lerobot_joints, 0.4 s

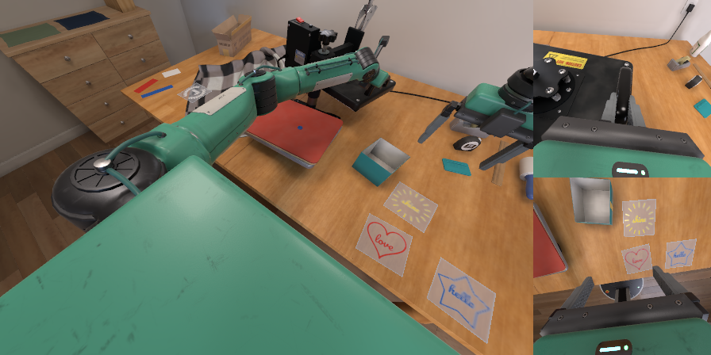R joints 99 32 -82 100 -80 101 -110, 567 -110 337, 0 0 -100, 0 -100 0, 110. L joints 78 18 -74 48 54 -38 24, 954 148 225, 80 -20 -56, -25 -97 0, 19. Torso joints 615. Camera 110 44 632, 42 34 -84, 63 -78 0
{"right_j1.pos": 99.0, "right_j2.pos": 31.5, "right_j3.pos": -81.8, "right_j4.pos": 99.6, "right_j5.pos": -80.3, "right_j6.pos": 101.3, "right_j7.pos": -110.5, "right_grip.pos": 100, "left_j1.pos": 78.4, "left_j2.pos": 17.7, "left_j3.pos": -74.4, "left_j4.pos": 48.5, "left_j5.pos": 53.7, "left_j6.pos": -38.1, "left_j7.pos": 24.2, "left_grip.pos": 18, "t1.pos": 614.7}

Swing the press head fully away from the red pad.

{"right_j1.pos": 99.0, "right_j2.pos": 31.6, "right_j3.pos": -81.8, "right_j4.pos": 99.6, "right_j5.pos": -80.3, "right_j6.pos": 101.3, "right_j7.pos": -110.5, "right_grip.pos": 100, "left_j1.pos": 78.3, "left_j2.pos": 17.0, "left_j3.pos": -74.1, "left_j4.pos": 47.3, "left_j5.pos": 51.2, "left_j6.pos": -38.1, "left_j7.pos": 27.3, "left_grip.pos": 14, "t1.pos": 614.8}
